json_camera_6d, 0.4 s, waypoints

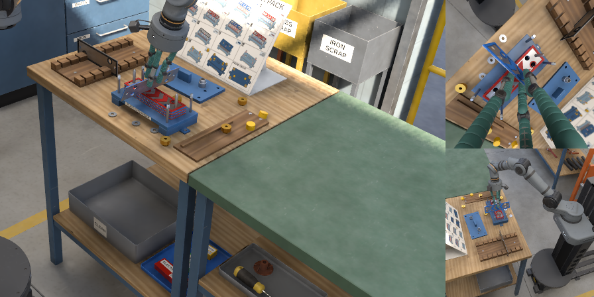R -196 -197 1740, -32 64 70, -66 -68 32, 25. Base. Camera 1812, 10 -82 -57
{"arm": {"position": [-0.196, -0.197, 1.740], "rotation": [-0.676, 0.359, -0.643, -0.664, -0.676, 0.321], "gripper": 0.025}, "base": [0.000, 0.000, 0.000]}

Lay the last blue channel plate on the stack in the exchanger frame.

{"arm": {"position": [-0.197, -0.194, 1.742], "rotation": [-0.676, 0.357, -0.644, -0.672, -0.657, 0.342], "gripper": 0.030}, "base": [0.000, 0.000, 0.000]}
